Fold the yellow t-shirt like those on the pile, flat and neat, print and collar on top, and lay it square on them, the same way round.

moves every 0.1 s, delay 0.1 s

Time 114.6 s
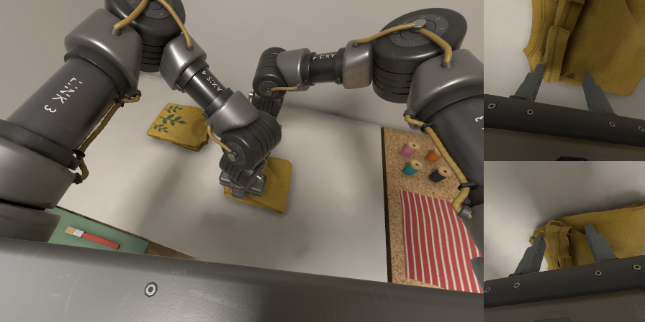C557 R512644349490599492595507469062e565546326 L502644317499598520595507470060e465539334 E506557

R491499503502500505500 L492500503
R489499503 L489499503501500502500e498495500
R485500504 L486499504
R484500504 L484499505500500501500
R483499505500500501500 L483499505500500501500
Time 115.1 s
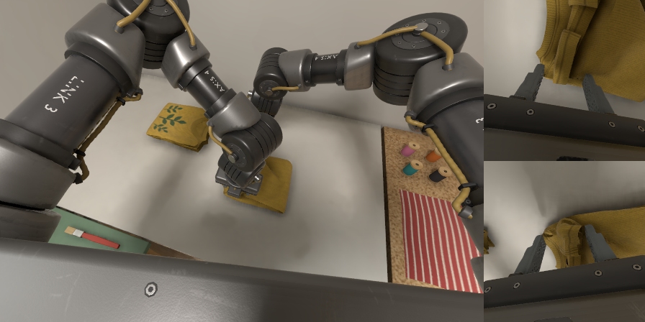C557 R507643351485599494594513469062e566548326 L497643318494597522595513471060e467537333 E506557

R484499505 L483499505
R484499505 L484500505
R484500505 L484501505
R484502505 L484503505
R485504505 L485504505
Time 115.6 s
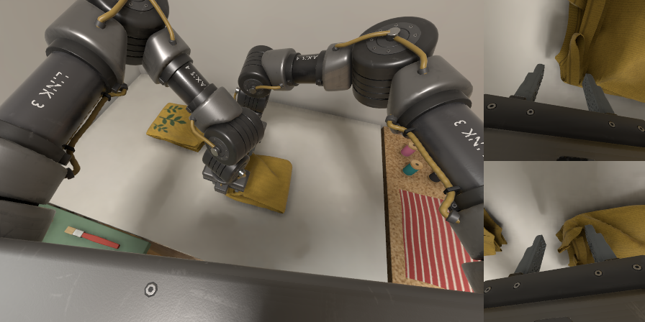C557 R498643353484598494594514469062e558549325 L488643321493597522595513471060e459536335 E506557

R487506504 L488505504
R491506503 L490506503
R494506502 L493506502
R495506501 L496506501
R497505501 L498505501
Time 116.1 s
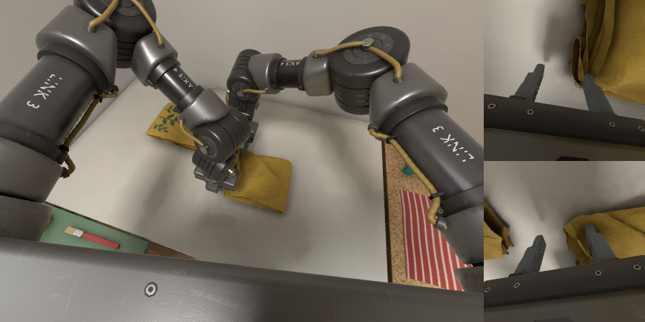C557 R493646355484598494594514469062e550552324 L483646323493597522595513471060e453539337 E506557

R499503501 L499503500
hold
hold
L500500500
hold
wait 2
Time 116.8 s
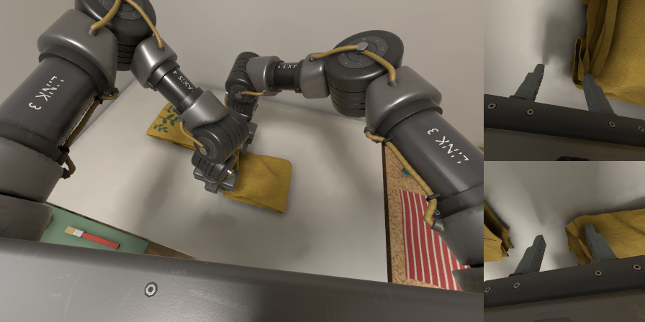C557 R493647355484598494594514469062e549553324 L482647323493597522595513471060e452540337 E506557

hold
L501498500
L501495501500500499500
L502492503499500498500
L503490505499500497500
L502491506499500496500
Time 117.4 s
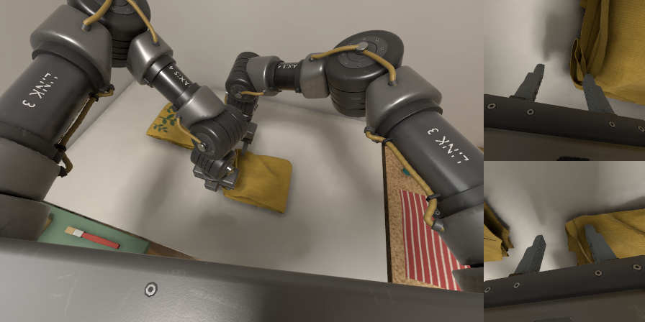C557 R493647355484598494594514469062e549553324 L483645324495598521595511471060e451539337 E506557

L501492506499501496500e483491501
L498495507499501497500e483494501
L496497508499500497500e481497501
L493499509499500497500e478499501
L491500509499500497500
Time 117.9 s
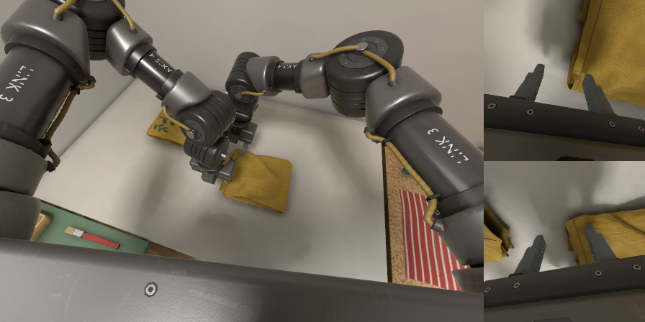C557 R493647355484598494594514469062e549553324 L482642327501598520595505470060e442535338 E506557

L489503508499500497500
L489506505499500497500
L492509502
L496511500500500499500
R500500500 L499511500500500499500
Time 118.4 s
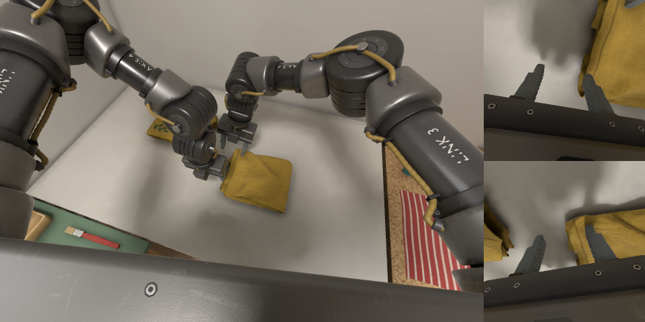C557 R493647355484599494594514469062e549553324 L478645330505598518595501470060e432538338 E506557

L500509500
L500507500
L500505500
hold
hold
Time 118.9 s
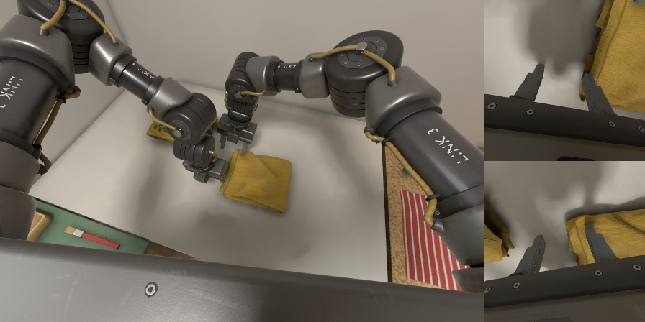C557 R493647355484598494594514469062e549553324 L478649330506598518595500470060e431542339 E506557

hold
hold
R500497500 L500497500
R500494500 L500493500
R501487500 L500486499501500501500
R501482499501500499497 L501481499502500502500
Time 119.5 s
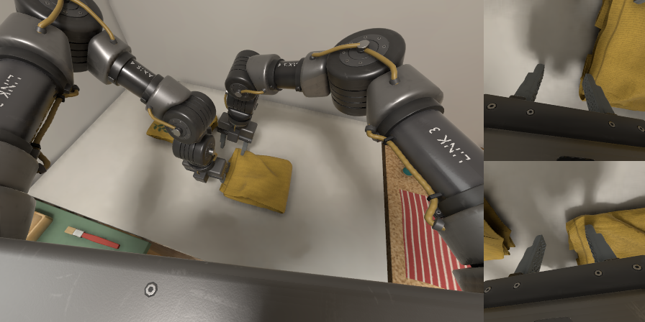C557 R493646355484598494594514469062e549552324 L478647330506598518595500470060e430541338 E506557

R503480499501500498500 L502478498502500502500
R505481498501500498495 L504479496502500502497
R508483497501500498500 L510482493501500502500
R513486495502500498500 L517485490501500502500
R520488493502500498500 L525487486501500502500e539485495
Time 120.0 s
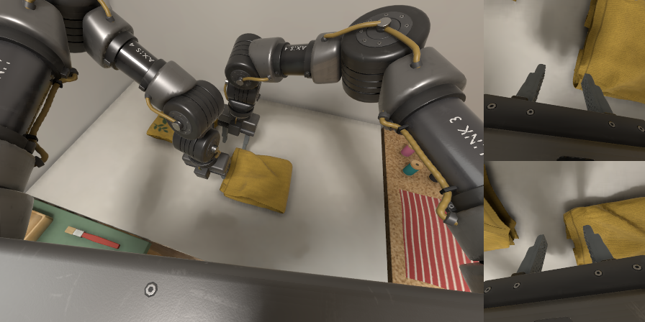C557 R495637354487599496595511469057e552545324 L481637328503598521595504470057e436532337 E506557

R525490492502500498496 L531489483501500502495e547486492
R528492491 L536491481501500502500
R530494490502500498497 L538493480
R531496489 L538495480501499501500
R530497489501500498500 L536497483501500501496
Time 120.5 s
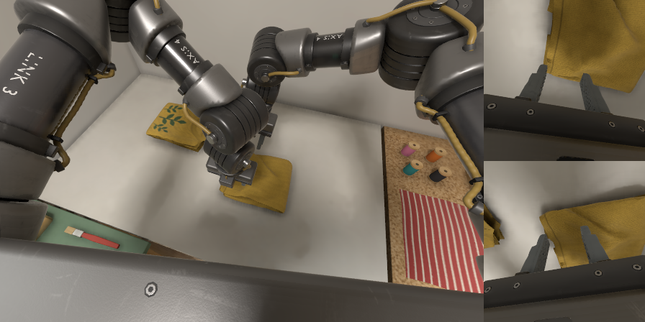C557 R508632350490599500595510470050e565540325 L497632319500597523595507470052e458526333 E506557

R530499490501501499500 L534499484
R530502490500501499496e529496497 L532501486501501500500
R531505490500501500500e530498496 L530504488
R531506490500501500500 L530506489500501500496
R530508490500502500500 L528508490
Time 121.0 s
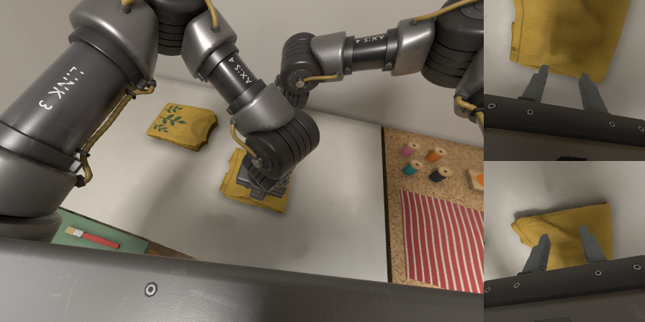C557 R524633345491600501595509469046e580538324 L513633312499597525595509470044e478527327 E506557

R527508490500501500497 L526509492500502500500
R524508492500501500500 L522508494e517514493
R521508493 L519508495
R517507494 L515507495
R513505496 L511505497e505511499
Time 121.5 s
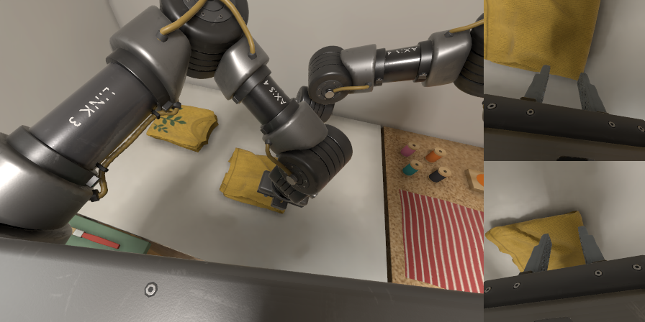C557 R536637341491600502594509467043e593540321 L525637308499597524594509468044e488534322 E506557

R509503497 L507504498e502513501
R505503498 L504503499500501500500e500511502
L502501499e500506501
hold
hold
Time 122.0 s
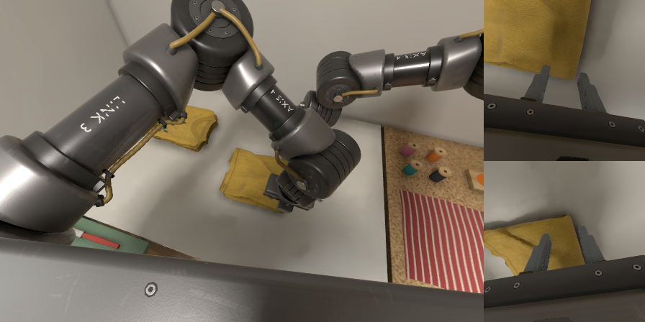C557 R540639340491600502594509467043e597541320 L528639308499597524594509467044e489538322 E506557

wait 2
R500502500 L500503500
R500505500 L501506500500499500497e498508503
R499510500 L501509500e500514502
R499513500500499500500 L501512500500499500500e500517502
R500515500 L501514500500499500500e501519501
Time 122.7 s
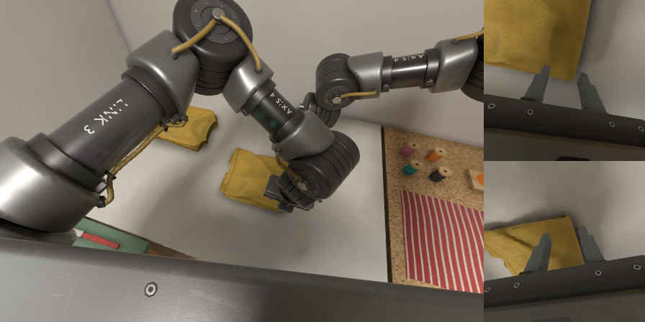C557 R540641340491600502594509467043e597543320 L529641308499597524594509468044e489542323 E506557

R500514500500499500497 L501514499e500520501
R499513500 L501512499500499500500e500518501
R499511500500499500500 L501511500e500514501
R500509500 L502508500500499500500e500511500
R500509499e500506501 L501508499e500511500
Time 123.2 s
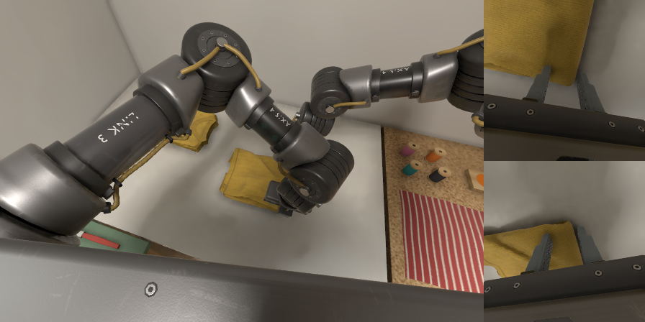C557 R539648340491600501594509468040e596548321 L529647308499597524595509469041e489550323 E506557

R500506500e497502501 L501506500e500508500
R500505500500499500500e497502501 L500505501e500506500
R499504500 L500504499500499499500e501505499
R499502500 Le500502500
hold
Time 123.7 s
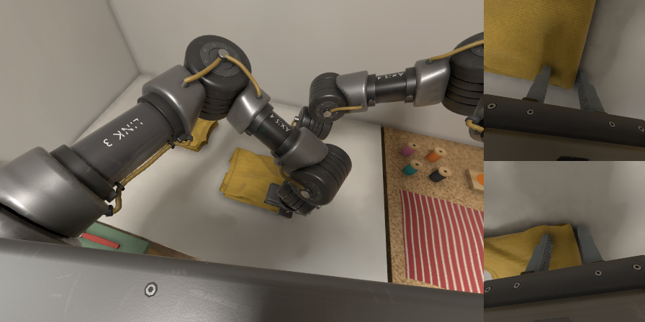C557 R539650340491600501595509470040e595549321 L530650308499597524595509470041e489554323 E506557

L500500500
L500501500
R500501500
hold
L500500500
hold
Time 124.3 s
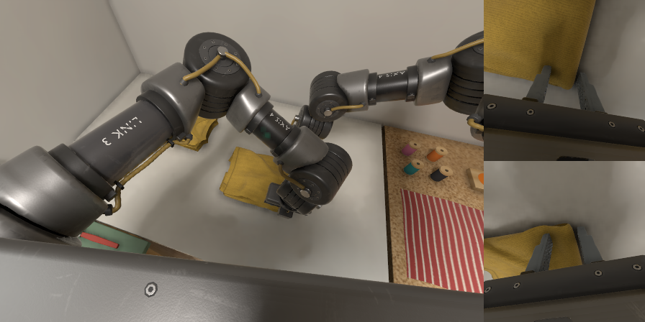C557 R539650340491600501595509470040e595549321 L530649308499597524595508471041e489553323 E506557

R500501500 L500501500
R500502500500500499496 L500502500500500500495
hold
R501501500500500500500
L501500500
hold
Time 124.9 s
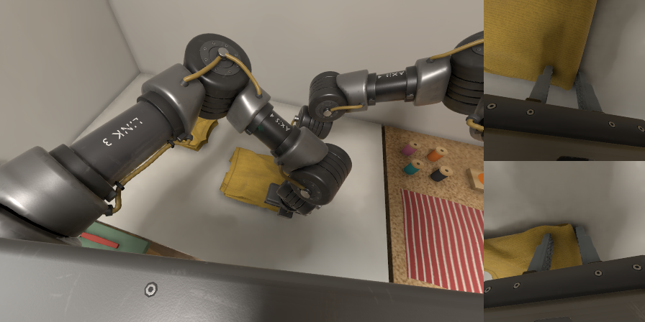C557 R540650340491600501595509470036e595549321 L530650308499597524595508471036e489554323 E506557

hold
R500500499500500499496 L500500500500500500494e498504501
hold
R501501500 L500500500
hold
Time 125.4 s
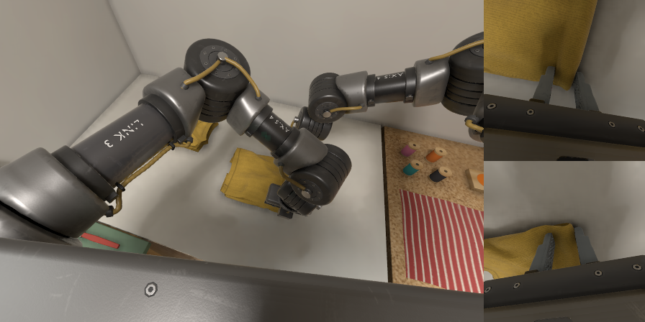C557 R539651340491600501595509470032e595550321 L530651308499597524595508471030e489555323 E506557

hold
R501500499500500500494 L501500500500500500497
hold
hold
hold
R501501500500500500497 L501500499500500500496
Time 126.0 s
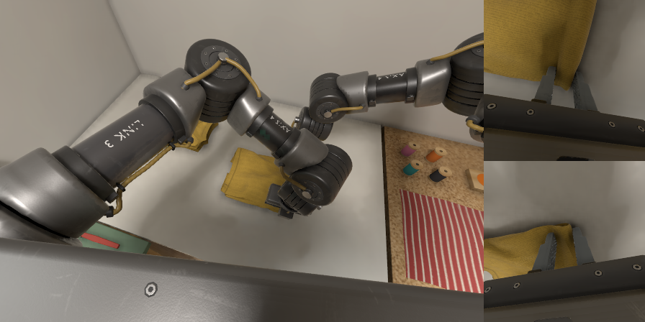C557 R540651339491600501595509470026e595550321 L530651308499597524595509471027e489555323 E506557

hold
Le500503500
hold
R501500500499500500495 L500500500500500500496
hold
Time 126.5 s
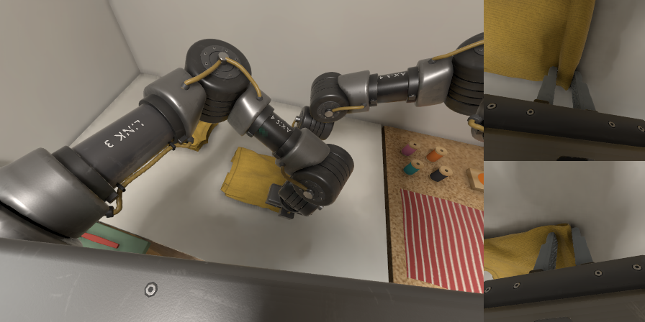C557 R540650340491600501595509470024e596549321 L530650307499597524595509471023e489555323 E506557

R501501499 L501500500
hold
R501501500500500499496 L501500500500500500495
Le498504501
R501501500
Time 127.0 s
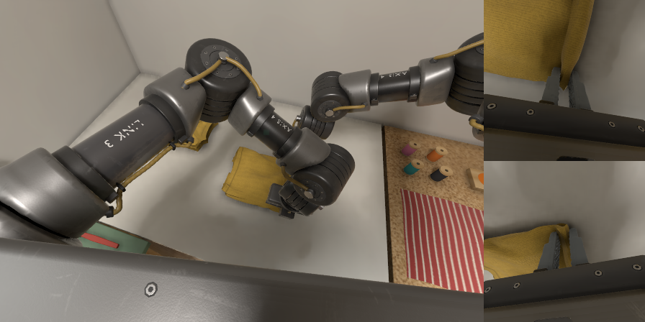C557 R540650339491600501595509470016e596549321 L531650307499597524595509470015e490555323 E506557

hold
hold
R501501500501500500492 L500500499500500500493
R501501500501500500492 L501500499500500500493
R501502499500500500500
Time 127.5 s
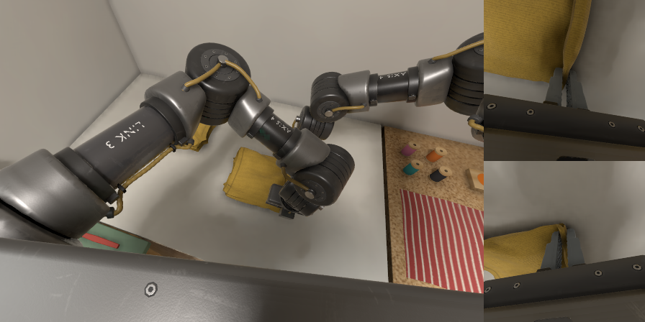C557 R540650339491600501595509470009e596549321 L531650307499597524595509471007e489557323 E506557

hold
hold
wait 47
R501501500 L500500500
R501499500 L500499500
R501497500 L500496500
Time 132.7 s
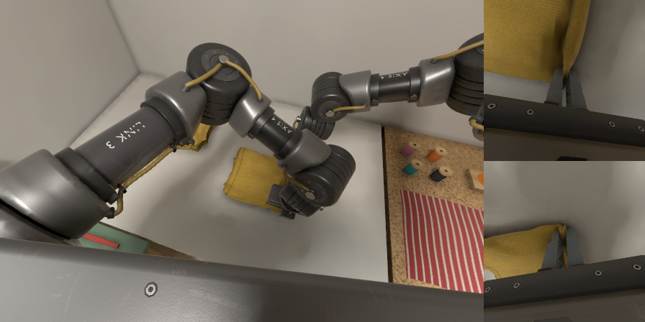C557 R540650339491600501595509470009e596549321 L531650307499597524595509471007e490557323 E506557

R501495500 L500494500
R500491500500499499500 L500491501e500488501
R499488500 L499489500500499499500e500483501
R498486500 L499486500e500479500
R498483500500499499500 L498484501499499499500e499476500
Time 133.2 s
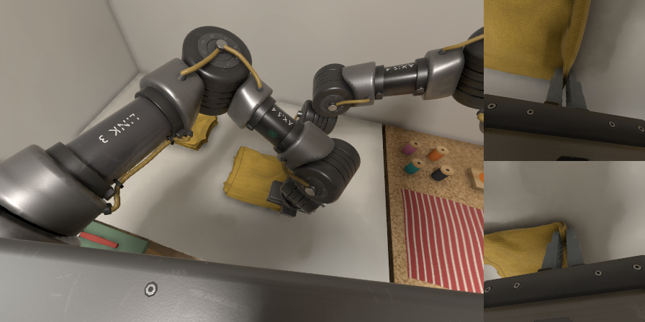C557 R540645339492600501595508470009e596546321 L531645307499597524595508471007e490551323 E506557

R497482500499499499500 L498483500e497473501
R496480501 L497480501500500499500e498472499
R495477502499500498500 L495478501500500498500e492472502
R493476502 L493477502499500498500
R491475503500500498500 L491476503
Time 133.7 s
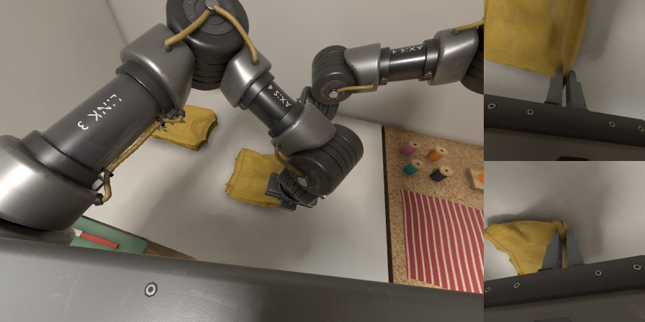C557 R539635340494600500596506471009e594539321 L529635308501597524596505472007e488538323 E506557

R490475504500500498500 L490474505499500499500e486474503
R491475504499500498500 L490474504499500498500e485465500
R491475504 L491475504
R491475504499500499500 L491475504500500499500
R491474505 L492475505500500499500
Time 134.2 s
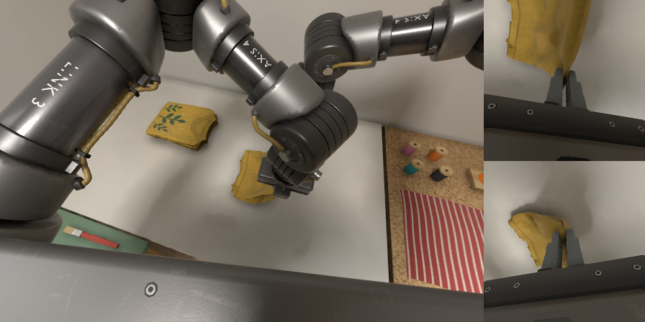C557 R534622342497600499596503471009e589530321 L525623310504597522596502471007e481525324 E506557

R491474506500500498500 L491474506
R491474506 L491474506499500499500
R491474506 L491474506
R492473505e489479495 L491473506
R493473505e487474493 L493473505
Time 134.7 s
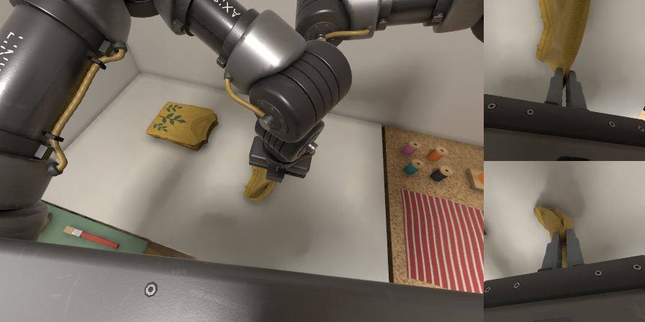C557 R530609345499600499596501471009e583521319 L520609313506597522596501471007e471515325 E506557

R495473504499500499500e487472491 L495473504500500499500e485472491
R497472503e491476491 L497473503e487467487
R499472502e495480492 L499473502e490472486
R501474502 L501474502
R503477503 L503477503
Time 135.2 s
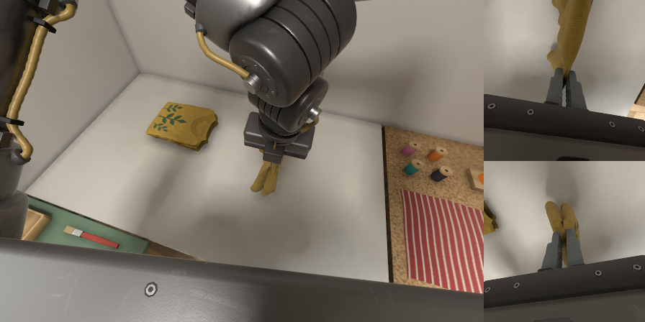C557 R528595347499600498596500471009e579509315 L518596315507597522596500471007e464501321 E506557

R503479504 L503479504
R503481505e498484491 L503481505
R503483504e496483491 L503483504
R503485503e497485491 L503485503
R502489502 L502489502
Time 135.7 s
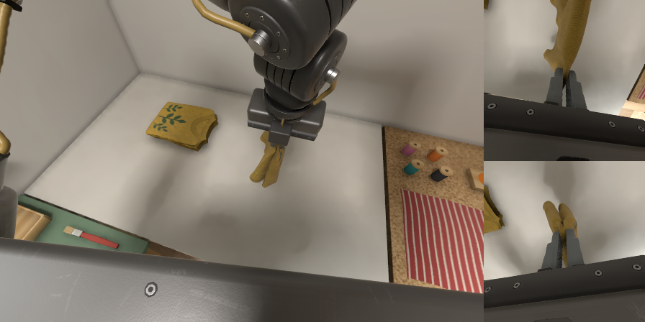C557 R529586348499600498596500471009e577501311 L520586316507597521596500471007e461495318 E506557

R502491502 L502491502
R501494502 L502494502
R501496501 L501496501
hold
hold
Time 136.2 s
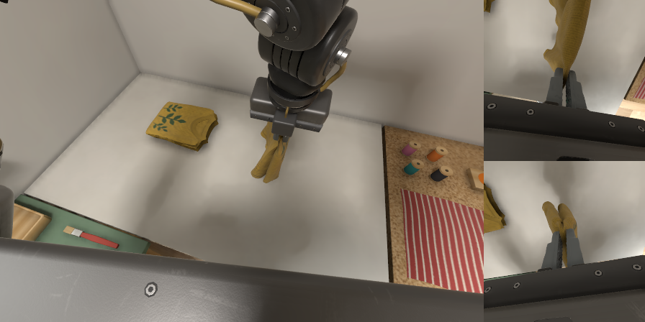C557 R530582349499600498596500471009e577498309 L520582317507597521596500471007e460493316 E506557

hold
hold
hold
hold
hold
hold
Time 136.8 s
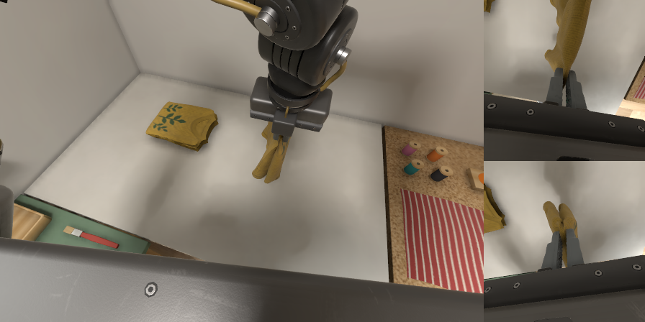C557 R530582349499600498596500471009e577498309 L520582317507597522596500471007e460493316 E506557

hold
hold
B501500502
B502500505
B503500508
